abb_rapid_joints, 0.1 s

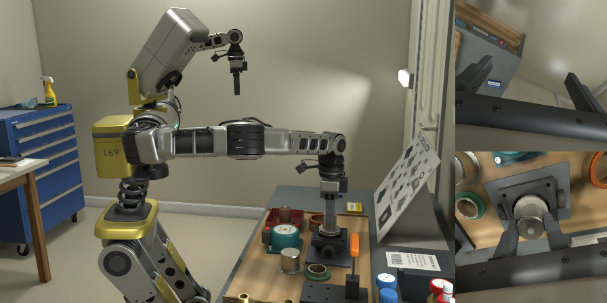R joints 98 29 -109 71 -78 78 -125, 548 -190 119, 0 0 -100, 27 96 0, 37. L joints 12 132 -1 93 132 -99 2, 311 448 404, 0 0 -100, 0 100 0, 110. Torso joints 400. Base. Camera 288 -1325 615, -1 97 -25, 100 0 -4
T_ROB_R: MoveAbsJ [97.8,29.4,-109.2,70.9,-78.3,78.0,-125.1], vmax, fine, tool0;
T_ROB_R: g_MoveTo 37.1;
T_ROB_L: MoveAbsJ [11.8,132.1,-0.6,93.2,132.5,-99.2,2.1], vmax, fine, tool0;
T_ROB_L: g_MoveTo 110.0;
Set_torso [400.4];
Set_base [0.0,0.0,0.0];

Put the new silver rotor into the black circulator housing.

T_ROB_R: MoveAbsJ [97.0,29.2,-109.3,70.3,-78.6,77.3,-125.3], vmax, fine, tool0;
T_ROB_R: g_MoveTo 27.1;
Set_base [-0.1,-0.1,0.0];
